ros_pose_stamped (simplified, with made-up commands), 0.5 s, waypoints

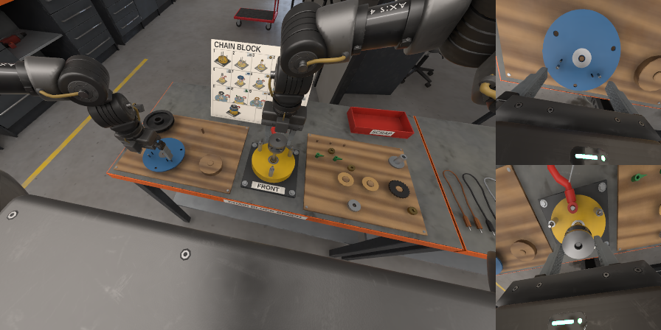R 484 -12 160, 0 0 -100, -3 -100 0, 57. L 407 412 76, 8 0 -100, -3 -100 0, 110. Base. Camera 117 14 589, 51 10 -86, 19 -98 0
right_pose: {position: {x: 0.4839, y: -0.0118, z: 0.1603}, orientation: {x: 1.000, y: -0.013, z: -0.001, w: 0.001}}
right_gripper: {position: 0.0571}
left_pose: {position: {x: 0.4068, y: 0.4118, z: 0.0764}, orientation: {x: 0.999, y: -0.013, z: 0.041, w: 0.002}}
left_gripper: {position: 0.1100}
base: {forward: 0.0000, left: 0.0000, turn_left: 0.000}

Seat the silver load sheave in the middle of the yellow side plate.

right_pose: {position: {x: 0.4832, y: -0.0116, z: 0.0916}, orientation: {x: 1.000, y: -0.012, z: 0.000, w: -0.001}}
right_gripper: {position: 0.0462}
left_pose: {position: {x: 0.4066, y: 0.4112, z: 0.0767}, orientation: {x: 0.999, y: -0.013, z: 0.045, w: 0.001}}
